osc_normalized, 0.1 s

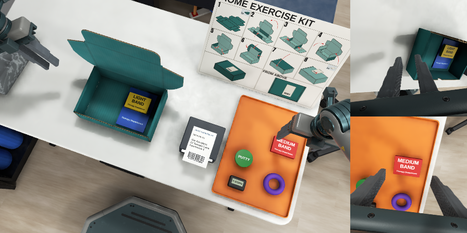R 604 -378 857, 0 0 -100, 0 -100 0, 95. L 578 402 901, 0 -42 -91, 42 -82 38, 26. Base. Camera 317 -93 1767, 25 9 -96, 33 -94 0

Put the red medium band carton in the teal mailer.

[-0.009, 0.003, -0.124, 0.000, 0.000, 0.000, -0.43, 0.000, 0.000, 0.000, 0.000, 0.000, 0.000, 0.59, 0.000, 0.000, 0.000]
